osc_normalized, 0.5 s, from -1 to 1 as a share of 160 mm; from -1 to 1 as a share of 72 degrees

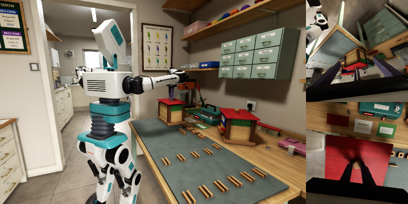R 536 -292 1011, 0 0 -100, -68 -73 0, 29. L 479 136 1095, 17 -71 -68, 97 23 0, 128. Base. Camera -678 -726 1240, 87 45 -20, 46 -89 0

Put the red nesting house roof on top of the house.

[-0.003, 0.001, -0.047, 0.000, 0.000, 0.000, 0.99, 0.000, 0.000, 0.000, 0.000, 0.000, 0.000, -1.00, 0.000, 0.000, 0.000]
